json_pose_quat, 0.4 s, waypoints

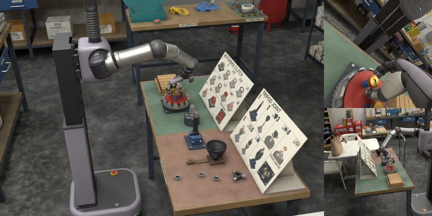R 458 -8 96, -1 -1 -100, -96 27 0, 35, tips 13 15 104, 20 63 105, 5 63 105, -8 34 55. Base. Camera 97 -1825 1123, 13 85 -52, 99 -17 -2
{"arm": {"position": [0.458, -0.008, 0.096], "rotation": [0.004, 0.602, -0.798, 0.001], "gripper": 0.035, "thumb": [0.013, 0.015, 0.104], "index": [0.020, 0.063, 0.105], "middle": [0.005, 0.063, 0.105], "ring": [-0.008, 0.034, 0.055]}, "base": [0.000, 0.000, 0.000]}

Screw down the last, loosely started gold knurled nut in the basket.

{"arm": {"position": [0.457, -0.009, 0.097], "rotation": [0.003, 0.607, -0.794, 0.000], "gripper": 0.027, "thumb": [0.013, 0.020, 0.104], "index": [0.020, 0.059, 0.105], "middle": [0.005, 0.058, 0.105], "ring": [-0.009, 0.034, 0.055]}}
